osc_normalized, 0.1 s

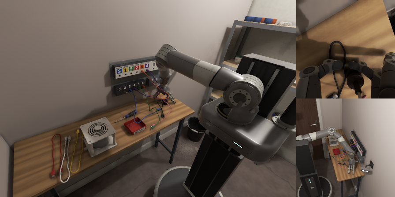R -120 -624 829, -8 -9 -99, -86 50 3, 14, tips 0 -20 158, 30 119 162, 0 18 160, -30 119 162. Base. Camera 658 162 1562, -52 -66 -55, -81 58 7

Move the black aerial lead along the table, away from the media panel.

[0.000, 0.000, 0.000, 0.000, 0.000, 0.000, 0.82, 0.000, 0.000, 0.000, 0.000, 0.000, 0.000, 0.000, 0.000, 0.000, 0.000, 0.000, 0.000, 0.000, 0.000, 0.000]
